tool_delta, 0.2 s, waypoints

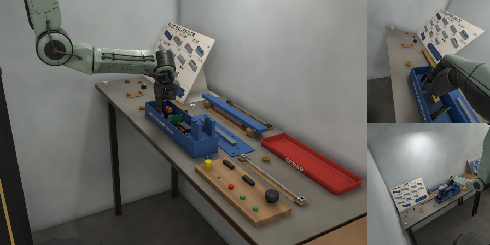R -80 603 1394, -16 98 11, 26 -6 96, 0, tips 19 48 149, 22 62 150, 8 53 79, -14 50 71. Base. Camera 671, 1 43 90, 100 -2 0

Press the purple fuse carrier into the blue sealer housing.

R499499509501500500500t501514495i502487495m500500498r500501497 B500500500
